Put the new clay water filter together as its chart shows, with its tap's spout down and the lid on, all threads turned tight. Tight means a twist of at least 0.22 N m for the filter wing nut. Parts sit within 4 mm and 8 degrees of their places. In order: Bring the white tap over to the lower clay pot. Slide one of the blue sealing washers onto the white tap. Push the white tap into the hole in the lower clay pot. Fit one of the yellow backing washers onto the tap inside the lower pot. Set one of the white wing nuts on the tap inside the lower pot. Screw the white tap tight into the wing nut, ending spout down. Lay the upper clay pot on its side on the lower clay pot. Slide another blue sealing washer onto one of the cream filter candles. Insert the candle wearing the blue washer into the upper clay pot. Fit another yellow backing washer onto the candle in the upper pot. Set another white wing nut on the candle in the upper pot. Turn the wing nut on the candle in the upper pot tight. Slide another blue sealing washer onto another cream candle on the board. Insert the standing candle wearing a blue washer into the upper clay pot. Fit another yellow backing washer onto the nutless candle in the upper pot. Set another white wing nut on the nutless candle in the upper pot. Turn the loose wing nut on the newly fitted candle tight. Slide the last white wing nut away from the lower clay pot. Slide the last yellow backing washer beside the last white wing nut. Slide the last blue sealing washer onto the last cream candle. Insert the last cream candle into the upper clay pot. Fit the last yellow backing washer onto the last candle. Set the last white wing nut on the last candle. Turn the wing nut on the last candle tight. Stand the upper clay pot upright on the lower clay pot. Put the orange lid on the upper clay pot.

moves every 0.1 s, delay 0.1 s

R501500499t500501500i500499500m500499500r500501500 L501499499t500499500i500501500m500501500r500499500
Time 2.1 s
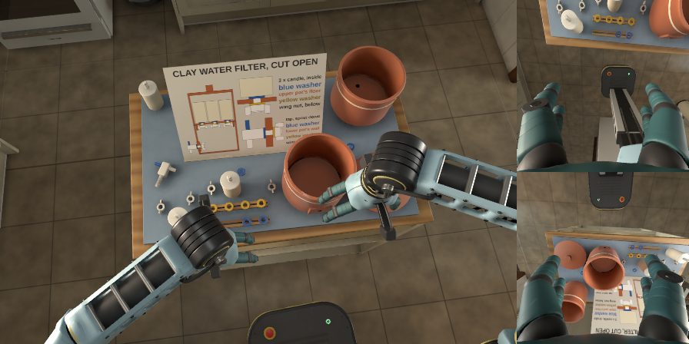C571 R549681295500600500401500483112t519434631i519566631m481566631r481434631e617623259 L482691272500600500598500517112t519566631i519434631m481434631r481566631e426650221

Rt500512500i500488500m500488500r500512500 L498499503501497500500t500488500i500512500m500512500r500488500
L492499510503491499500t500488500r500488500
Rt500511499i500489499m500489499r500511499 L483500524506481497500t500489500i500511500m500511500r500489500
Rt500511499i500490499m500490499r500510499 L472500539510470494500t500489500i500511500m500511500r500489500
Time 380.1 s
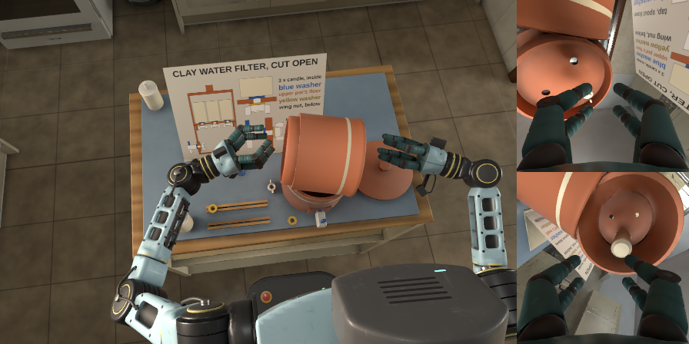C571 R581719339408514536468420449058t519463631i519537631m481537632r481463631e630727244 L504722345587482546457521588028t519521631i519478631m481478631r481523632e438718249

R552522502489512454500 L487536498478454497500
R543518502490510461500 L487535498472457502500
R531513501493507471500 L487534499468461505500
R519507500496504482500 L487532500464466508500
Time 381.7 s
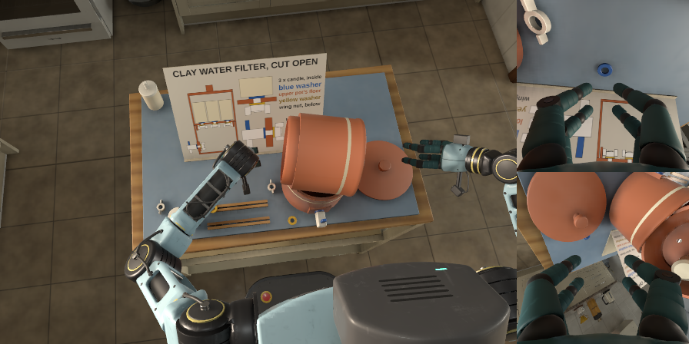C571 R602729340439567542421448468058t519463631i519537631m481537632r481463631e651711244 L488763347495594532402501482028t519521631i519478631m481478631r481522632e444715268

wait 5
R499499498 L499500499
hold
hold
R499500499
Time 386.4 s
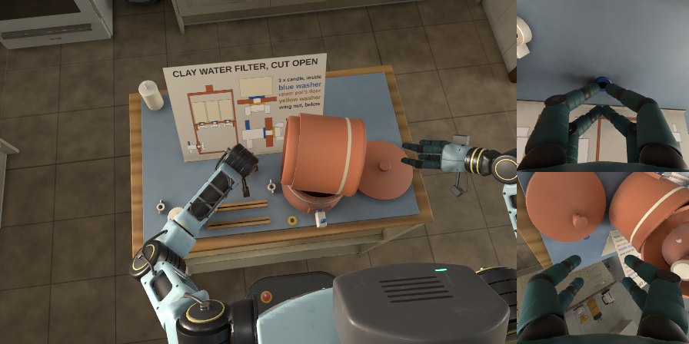C571 R601729340439567542421448468058t519463631i519537631m481537632r481463631e651711244 L488771347494595530402500482007t518511630i519488630m481494630r481505630e446716268

L500487499t500497499i500506498m500507497r500494497
L500486499
L500488499m500507497
L499492499
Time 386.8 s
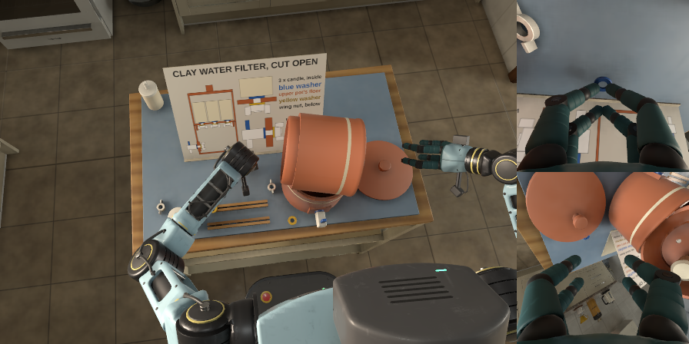C571 R601729340439567542421448468058t519463631i519537631m481537632r481463631e651711244 L488768347494595530402500482007t518511630i519488630m481494630r481506630e446715268

hold
hold
L500499499
hold
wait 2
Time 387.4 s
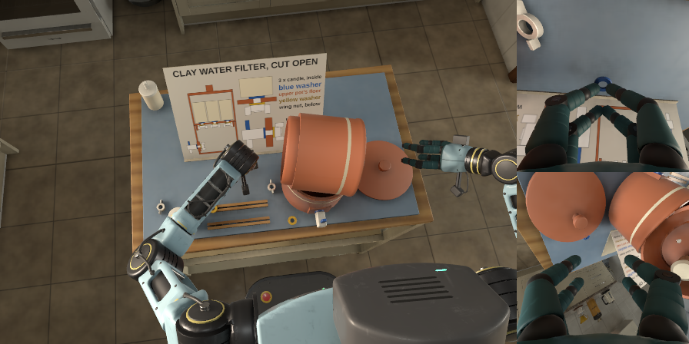C571 R601729340439567542421448468058t519463631i519537631m481537632r481463631e651711244 L488766347494595530402500482007t518511630i519488630m481494630r481506630e445715269

L494495495500497499500
L488490488499494498500
L477481478498488496500
L467473468497483494500t500496498i500507497m500508496r500492496
L459466460497478494500t500495498i500509497m500510496r500490496
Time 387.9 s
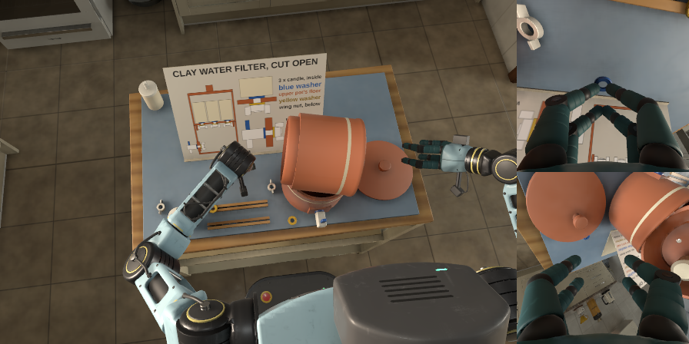C571 R601729340439567542421448468058t519463631i519537631m481537632r481463631e651711244 L485763344494595529403501476007t518511630i519488630m481494630r481506630e443714266

L454462456497475495500t500493497i500511495m500512494r500488494
L452460454497474496500t500492497i500513495m500514493r500487493
L452460453497473498500t500491496i500514493m500515492r500485492
L452460453497473500500t500490496i500516493m500517491r500483491
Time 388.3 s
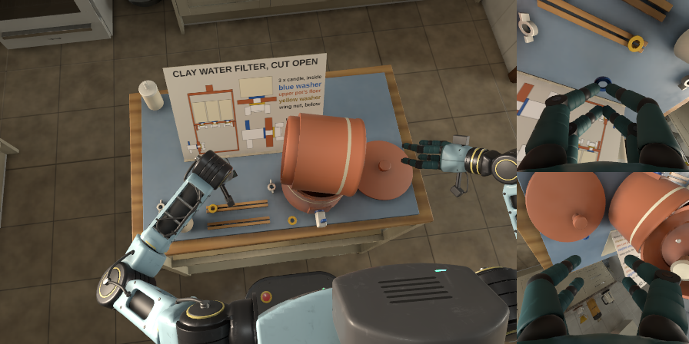C571 R601729340439567542421448468058t519463631i519537631m481537632r481463631e651711244 L471752331494597525412507453007t518511630i519488630m481494630r481505630e431709255

L452460453498474503500i500516492
L453462453499475506500
L456466456500477508500e474449466
L465477463500481508500
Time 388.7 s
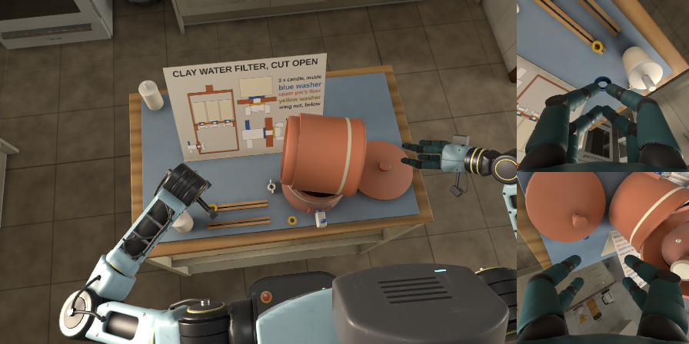C571 R601729340439567542421448468058t519463631i519537631m481537632r481463631e651711244 L456740317486597521429505429007t518511630i519488630m481494630r481505630e420697243

L474489472500486507500
L485499483500491505500
L492505491t500491497i500513494m500514493r500486493
L497505496t500495498i500508497m500508496r500492496
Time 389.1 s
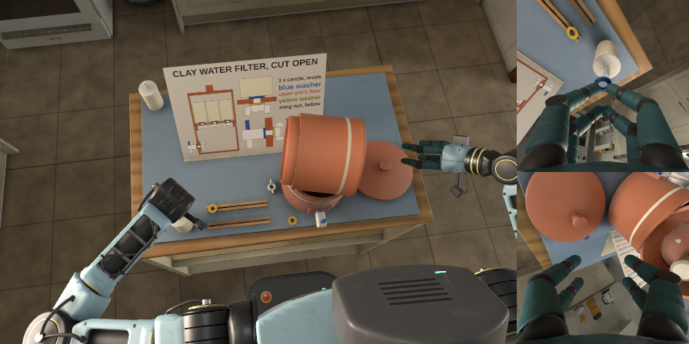C571 R601729340439567542421448468058t519463631i519537631m481537632r481463631e651711244 L446734307475595518443501418007t518511630i519488630m481494630r481505630e415683235

Lt500497499i500506498m500507497r500494497
hold
Lm500507497
hold
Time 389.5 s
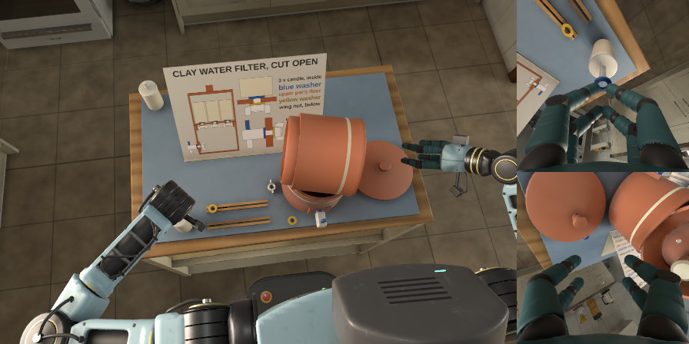C571 R601729340439567542421448468058t519463631i519537631m481537632r481463631e651711244 L445736306474595518444500417007t518511630i519488630m481494630r481506630e415683234

hold
L500503499
L500507499
L501511499
L501513499
L501512499
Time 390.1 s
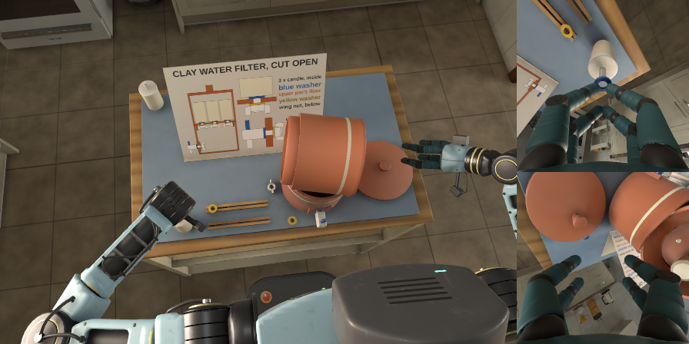C571 R601729340439567542421448468058t519463631i519537631m481537632r481463631e651711244 L445738306474595518444500417007t518511630i519488630m481494630r481506630e415684234

L500511499
hold
hold
hold
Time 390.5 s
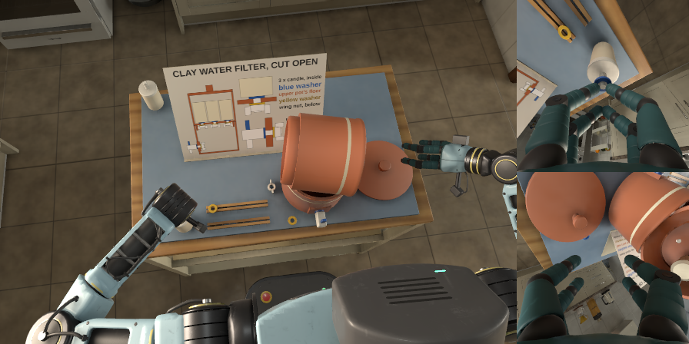C571 R601729340439567542421448468058t519463631i519537631m481537632r481463631e651711244 L445741306474595518444500417007t518511630i519488630m481494630r481506630e415686234

hold
Li500505498
L500500499t500504500i500498499m500498499r500502499
Lt500516501i500485501m500482501r500519501
Lt500524501i500476501m500471501r500529501
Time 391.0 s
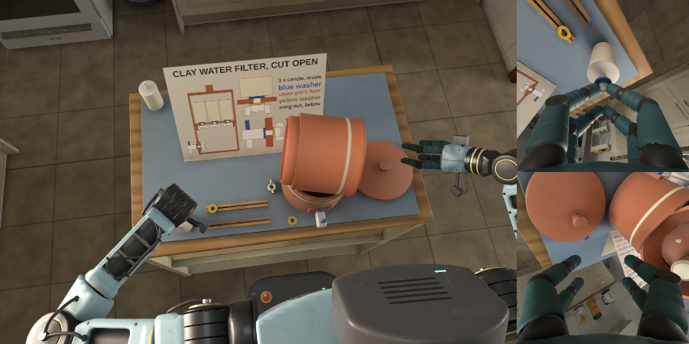C571 R601729340439567542421448468058t519463631i519537631m481537632r481463631e651711244 L445742306474595518444500417010t518513630i519488630m481492630r481507630e415686234

Lt500520501i500478501m500474501r500527501
hold
hold
hold
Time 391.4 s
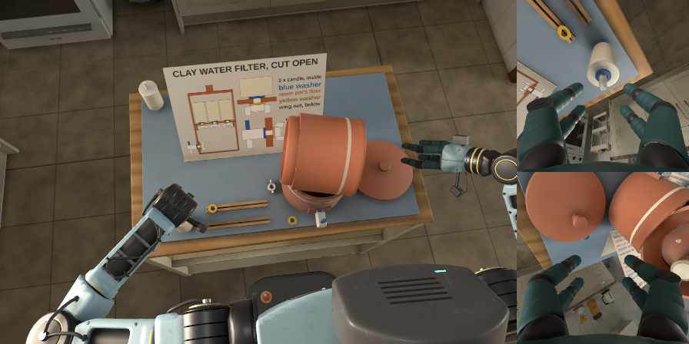C571 R601729340439567542421448468058t519463631i519537631m481537632r481463631e651711244 L445742306474595518444500417055t518536632i519465631m481465631r481535631e415686234

L500500499
Lm500499500
L500501499
L500504499
L500506499
L501508499499500498500
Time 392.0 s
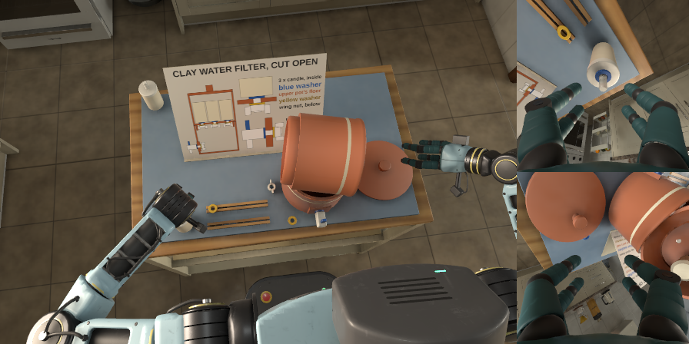C571 R601729340439567542421448468058t519463631i519537631m481537632r481463631e651711244 L445742306474595518444500417057t518536632i519464631m481464631r481537631e415686234

L502508498497500496500
L503508498495500493500
L503507497494500490500
L503506497493500489500
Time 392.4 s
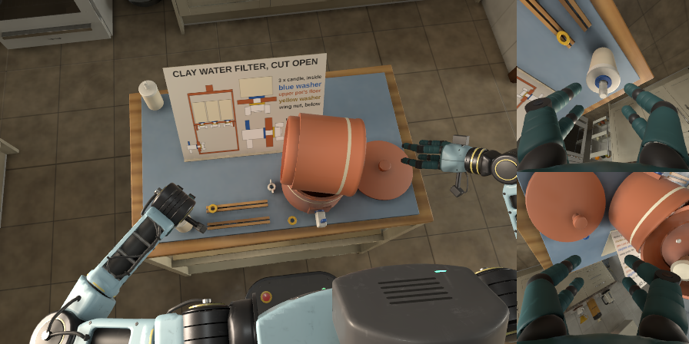C571 R601729340439567542421448468058t519463631i519537631m481537632r481463631e651711244 L446745306478597514444500417057t518536632i519464631m481464631r481537631e416688234

L503505497493500489500
L504505497493500489500
L504505497493500489500
L503508497493500490500
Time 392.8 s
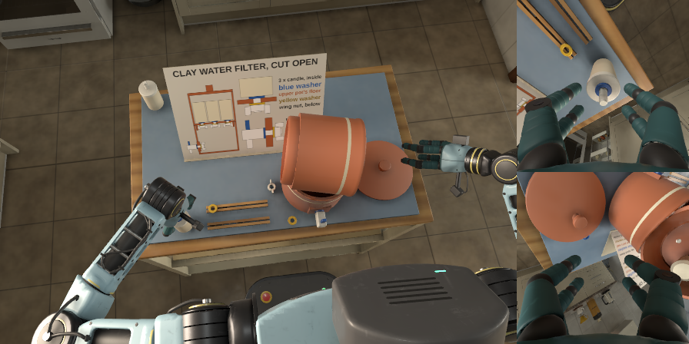C571 R601729340439567542421448468058t519463631i519537631m481537632r481463631e651711244 L447747305490599506444500417057t518536632i519464631m481464631r481537631e416688234

L503511497494500491500
L502516497
L501521498
L500520498
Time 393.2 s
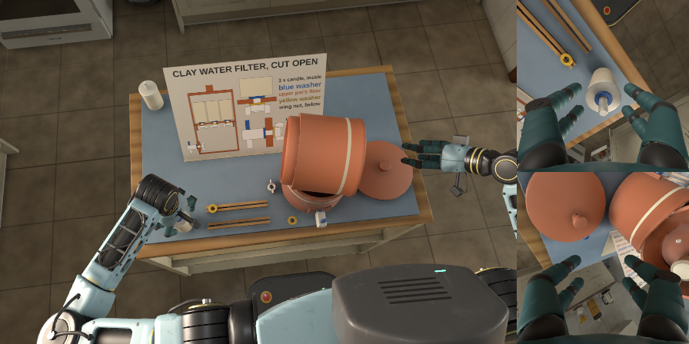C571 R601729340439567542421448468058t519463631i519537631m481537632r481463631e651711244 L448751304499600500444500417057t518536632i519464631m481464631r481537631e417691234

L500517499
hold
hold
L500501499
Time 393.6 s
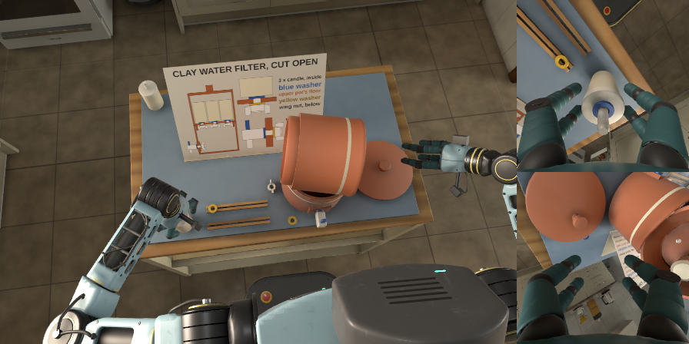C571 R601729340439567542421448468058t519463631i519537631m481537632r481463631e651711244 L448756304500600500444500417057t518536632i519464631m481464631r481537631e418694234

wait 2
Lt500495500i500505500m500505500r500495500
hold
Lt500495500i500505500m500505500r500495500
Lt500494500i500505500m500505500r500495500
